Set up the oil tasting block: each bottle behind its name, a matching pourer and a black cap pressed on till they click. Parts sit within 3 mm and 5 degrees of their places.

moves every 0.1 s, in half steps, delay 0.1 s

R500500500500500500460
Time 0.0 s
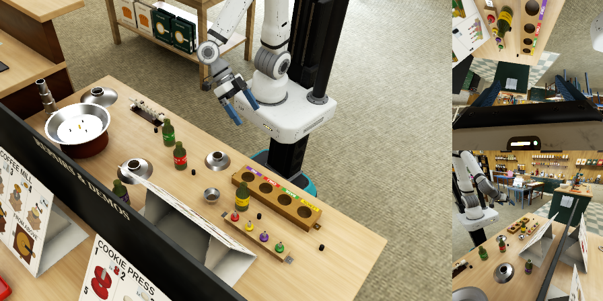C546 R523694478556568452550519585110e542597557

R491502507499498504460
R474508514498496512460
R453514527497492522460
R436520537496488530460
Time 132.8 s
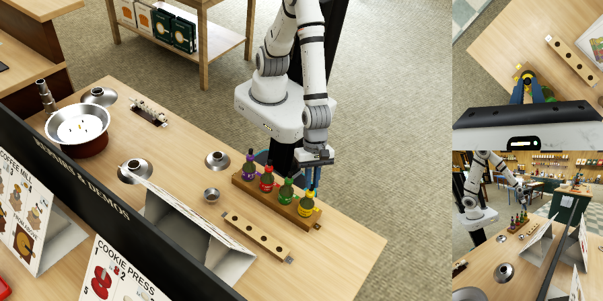C546 R574727433506593464402500482014e557608519

R500500498
hold
hold
R500500502
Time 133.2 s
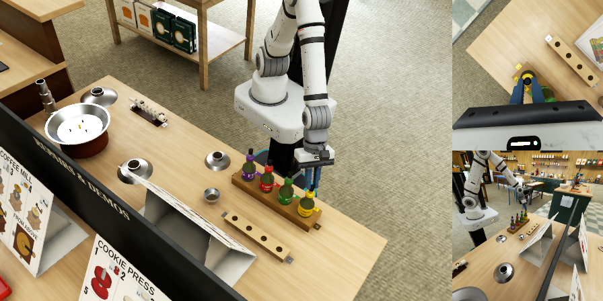C546 R574727433506593465402500482014e557608519

hold
hold
R500500500500500500510
R500500500500500500509
hold
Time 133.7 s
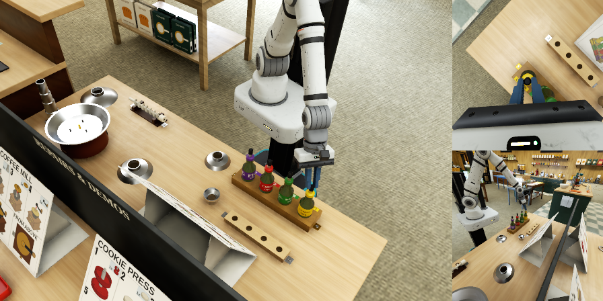C546 R574727433506593465402500482015e557608519

hold
R500492502500500500527
R500474502
R499452506
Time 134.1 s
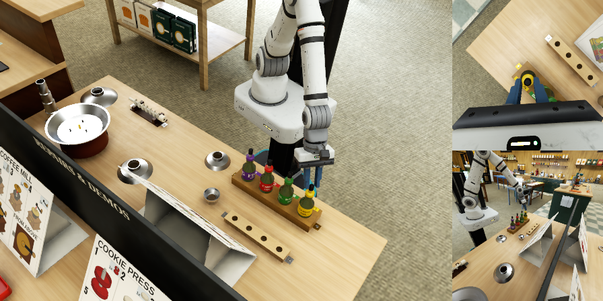C546 R574726433506593465402500482023e557608519

R498430514
R496418526
R495410536
R492414539
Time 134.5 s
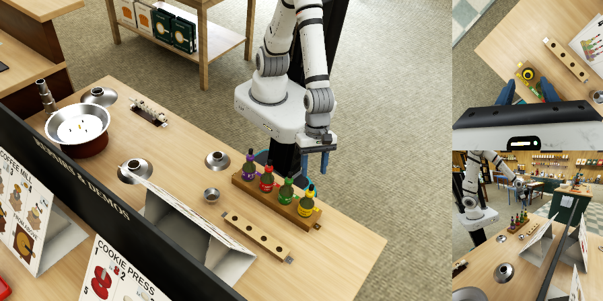C546 R573712437506593465402500482050e556603529

R492426537
R493448531
R496478524
R498500516
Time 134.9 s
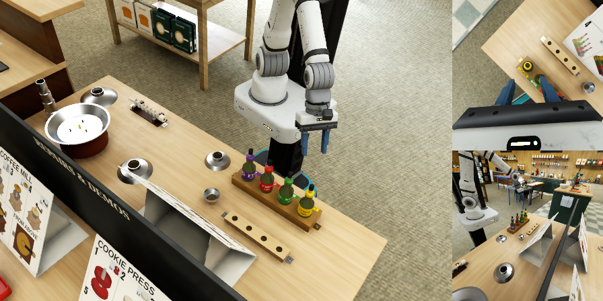C546 R572699444506593465402500482050e553599543

hold
hold
hold
hold
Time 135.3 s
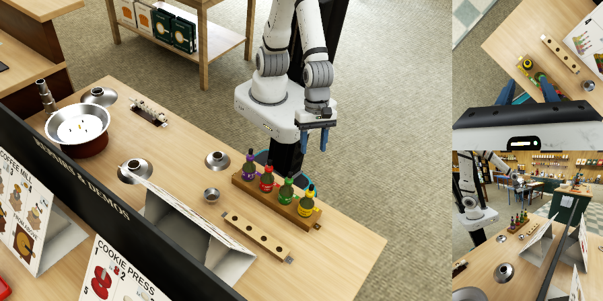C546 R572699445506593465402500482050e553598545

hold
hold
hold
hold
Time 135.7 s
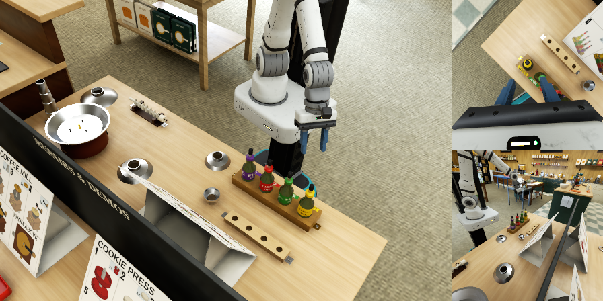C546 R572699445506593465402500482050e553598545

hold
hold
hold
hold
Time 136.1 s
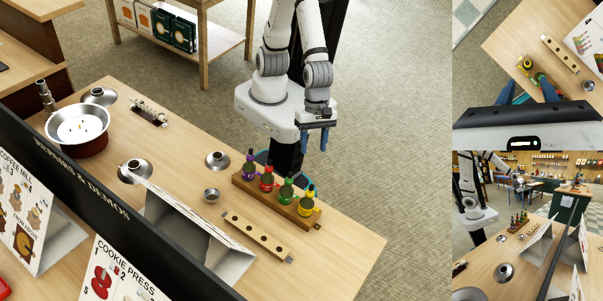C546 R572699445506593465402500482050e553598545

done
